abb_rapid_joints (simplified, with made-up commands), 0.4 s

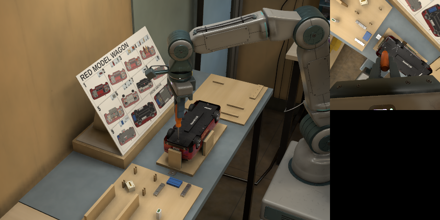R joints -34 11 -3 92 0 77 -12, 452 240 220, 1 0 -100, 69 -72 1, 17. Torso joints 368. Camera -48 1219 983, 40 -72 -57, -88 -48 -2
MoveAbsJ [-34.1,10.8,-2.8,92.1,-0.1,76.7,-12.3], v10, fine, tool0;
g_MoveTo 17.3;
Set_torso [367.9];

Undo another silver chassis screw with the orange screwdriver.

MoveAbsJ [-38.4,10.9,-7.7,91.9,1.0,76.7,43.5], v50, fine, tool0;
g_MoveTo 0.4;
